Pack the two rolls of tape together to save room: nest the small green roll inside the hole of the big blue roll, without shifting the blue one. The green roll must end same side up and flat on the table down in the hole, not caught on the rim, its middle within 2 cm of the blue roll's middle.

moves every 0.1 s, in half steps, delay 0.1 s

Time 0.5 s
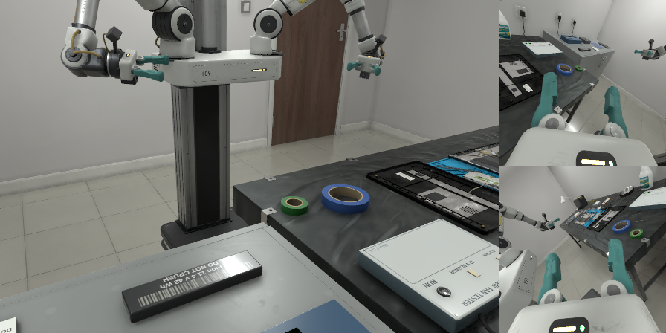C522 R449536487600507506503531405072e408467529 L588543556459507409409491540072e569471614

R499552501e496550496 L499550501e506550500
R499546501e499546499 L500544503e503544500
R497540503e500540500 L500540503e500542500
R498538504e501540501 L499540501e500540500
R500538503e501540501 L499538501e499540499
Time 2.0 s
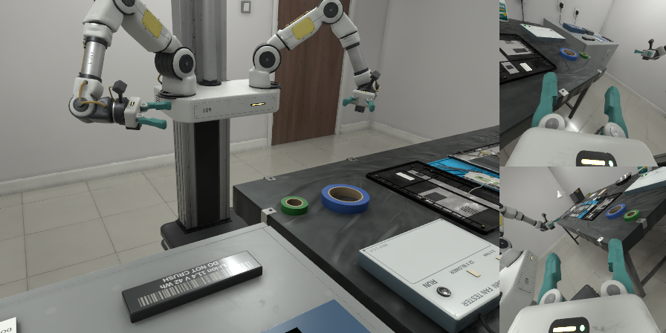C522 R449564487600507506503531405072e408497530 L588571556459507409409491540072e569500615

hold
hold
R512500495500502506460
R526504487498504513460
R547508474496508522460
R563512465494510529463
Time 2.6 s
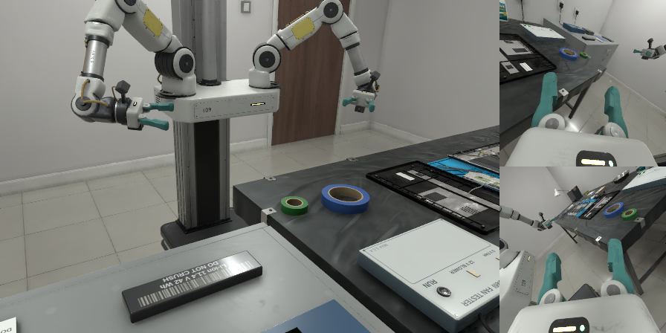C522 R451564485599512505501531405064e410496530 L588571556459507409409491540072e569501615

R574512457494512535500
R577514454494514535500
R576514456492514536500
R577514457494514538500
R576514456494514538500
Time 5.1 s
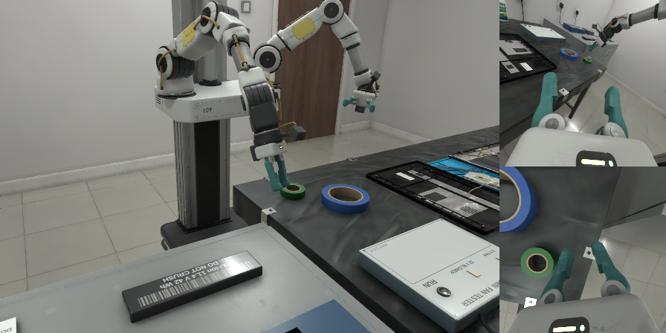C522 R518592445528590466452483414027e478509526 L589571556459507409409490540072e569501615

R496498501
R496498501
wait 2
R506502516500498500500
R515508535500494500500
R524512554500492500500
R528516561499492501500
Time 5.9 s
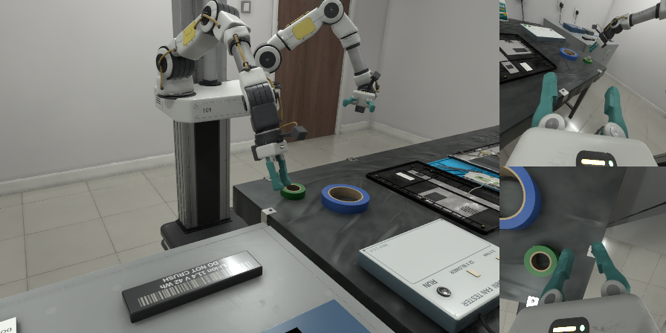C522 R520593448529590467453483413027e478508528 L589571556459507409409490540072e569501615

R524522554499492501500
R518530541501492501500
R509534522
R502532509
R497522503
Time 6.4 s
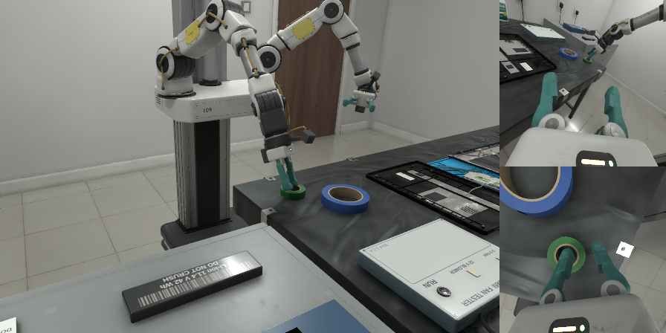C522 R526600459530590469459482411027e481507531 L589571556459507409409490540072e569501615

R497512503
R497506503
hold
hold
hold
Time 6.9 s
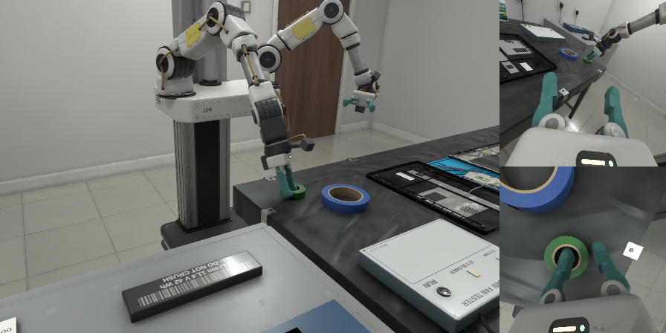C522 R526604460530590469459483410027e481509530 L589571556459507409409490540072e569501615

R497498500500500500484
hold
hold
hold
hold
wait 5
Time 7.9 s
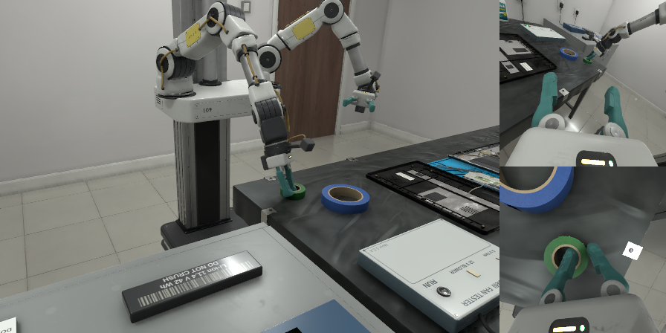C522 R526604460530590469459482410014e481509530 L589571556459507409409490540072e569501615

R499490501499500499496
R500480500
R506462497497498500500
R517442495494496503500
R543440488490494504500
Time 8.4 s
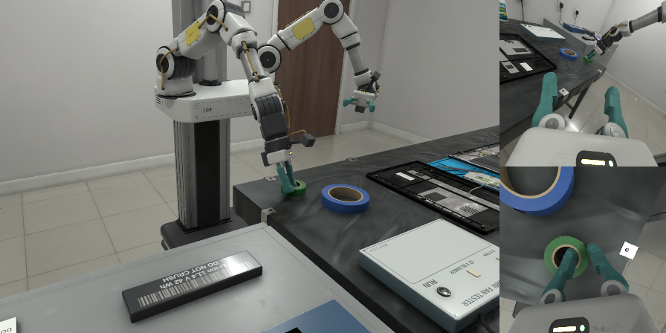C522 R527600459530590468459482410014e481507532 L589571556459507409409491540072e569501615

R570458480487494506500e550540528
R588480475483492508500e560568521
R595492474481490506500e551582508
R583498476483492505500e536584498
R568500479486494502500e523582490
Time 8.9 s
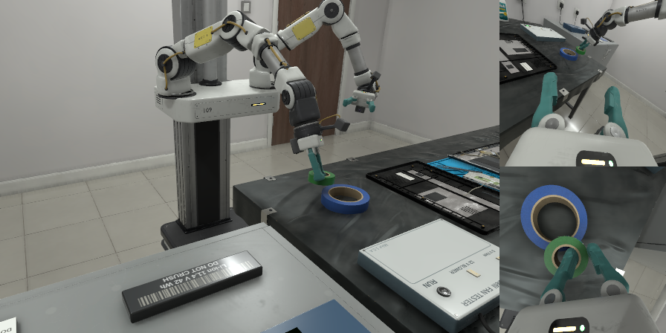C522 R545591454527587460467469411014e492517537 L589571556459507409409490540072e569500615

R550502487490496501500
R532506493
R516506497
hold
hold
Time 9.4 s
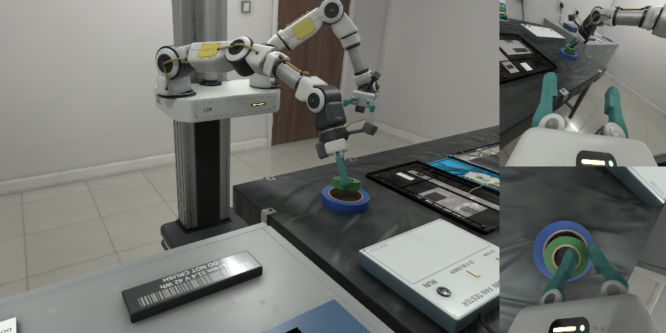C522 R557592450527585454470462412014e494532534 L589571556459507409409490540072e569500615

hold
R499510501
R499520501
R499526501500498497500
R497528503
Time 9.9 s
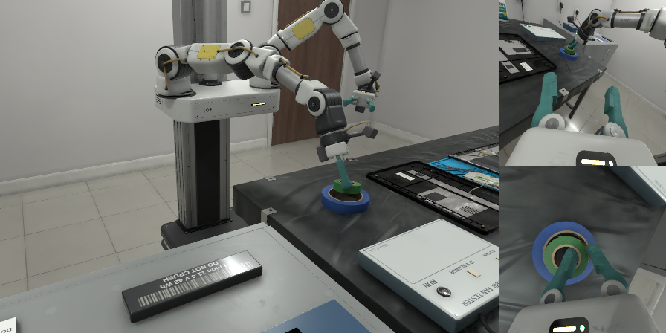C522 R558595450527585454470462412014e494534533 L589571556459507409409490540072e569500615

R496524501
R496518501
R496512501
R497506503
hold
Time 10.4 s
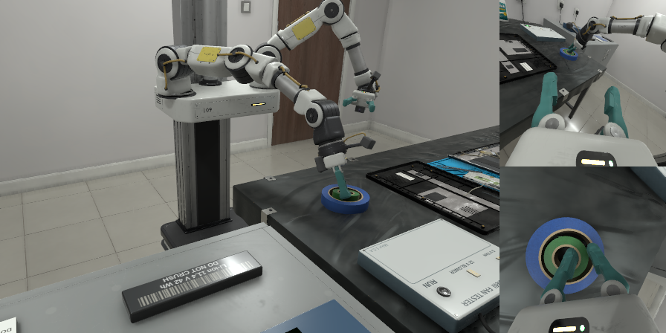C522 R558601450528585455470463412014e494537533 L589571556459507409409490540072e569500615

hold
R496498501
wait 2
R499498501500500500510
R499498501500500500504
hold
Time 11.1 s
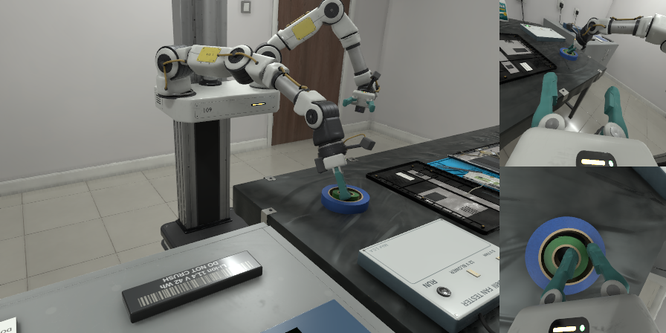C522 R558601451528585455470463412014e494538533 L589571556459507409409491540072e569500615

R496498501
hold
hold
R497494500
R497490500
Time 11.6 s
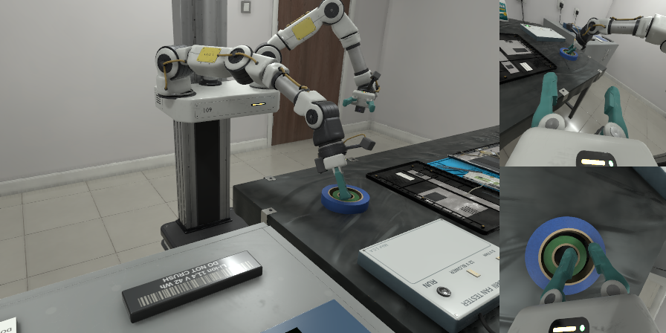C522 R558601451528585455470463412018e494538533 L589571556459507409409490540072e569500615

R496480501
R493468504
R490464504
R488464505
R488474505
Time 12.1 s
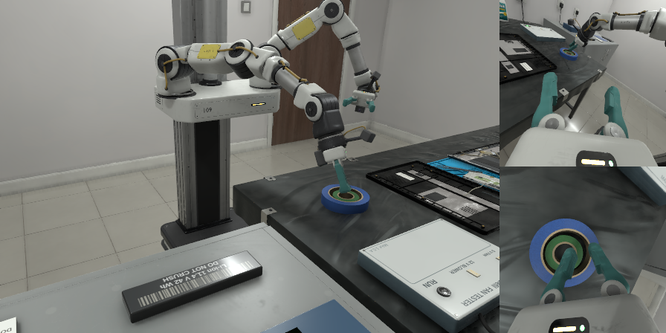C522 R557596451528585455470463412018e494533534 L589571556459507409409491540072e569500615

hold
hold
hold
R496498501
hold
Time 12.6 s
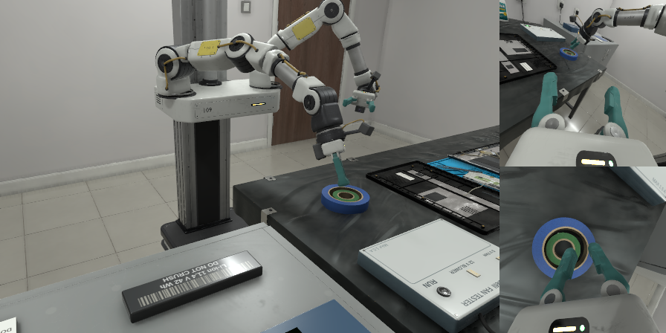C522 R556593451528585455470463412018e495530535 L589571556459507409409490540072e569500615

hold
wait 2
R490478507506500497540
R482454516512500495540
R472428528519500491540
R466416534523500487540
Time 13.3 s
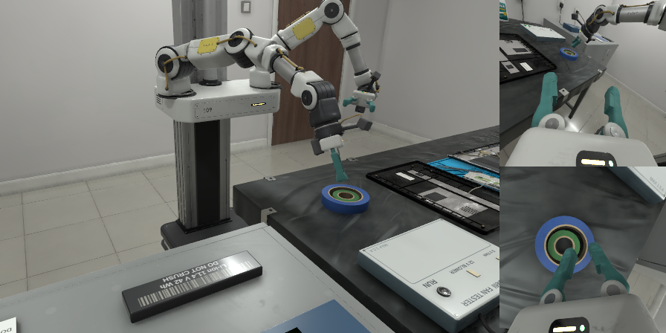C522 R554589452530586458470467411018e494525536 L589571556459507409409490540072e569500615

R469428528522500488540
R479452519516500494540
R490476509509500498517
hold
hold
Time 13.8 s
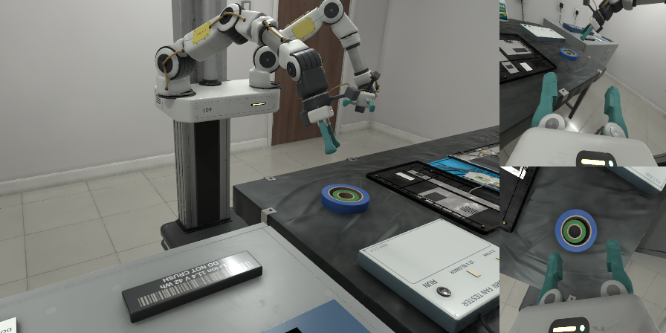C522 R549574458536588471468482407072e489510539 L589571556459507409409490540072e569501615

hold
hold
hold
hold
hold
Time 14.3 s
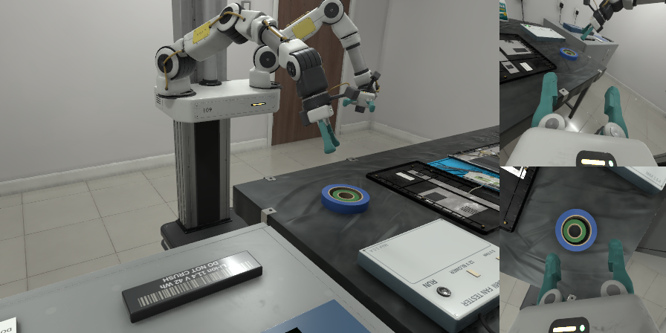C522 R549574458536589471468483407072e489510538 L589571556459507409409491540072e569500615

hold
hold
hold
hold
hold
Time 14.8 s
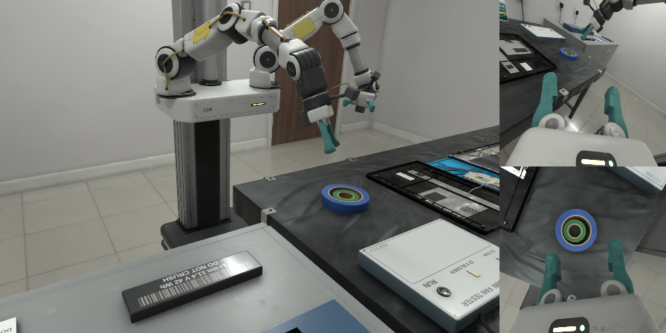C522 R549574458536589471468483407072e489510538 L589571556459507409409490540072e569500615

done
